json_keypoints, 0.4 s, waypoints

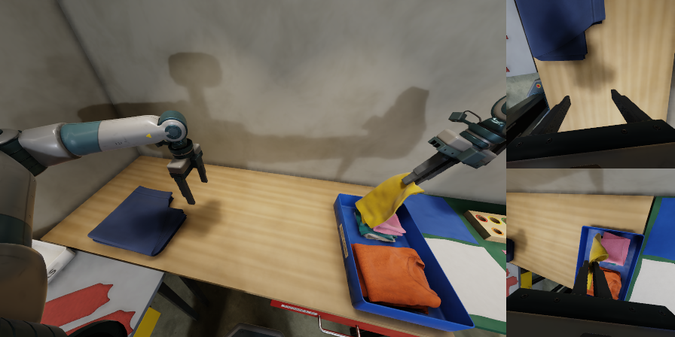R 601 -423 289, 0 35 -94, -2 -94 -35, 11. L 527 288 202, 0 -5 -100, 100 -4 0, 100. Base. Camera 139 13 676, 75 13 -65, 16 -99 0
{"right": {"points": [600.8, -465.1, 401.3, 601.4, -408.3, 294.5, 600.9, -437.6, 283.5]}, "left": {"points": [527.1, 294.4, 322.2, 586.6, 285.7, 202.3, 467.2, 290.0, 202.3]}, "base": [0.0, 0.0, 0.000]}

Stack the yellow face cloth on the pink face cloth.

{"right": {"points": [600.7, -547.4, 311.0, 601.4, -509.0, 196.6, 601.0, -535.3, 190.9]}, "left": {"points": [527.2, 294.5, 322.1, 586.6, 285.7, 202.3, 467.2, 290.0, 202.3]}, "base": [0.0, 0.1, 0.000]}
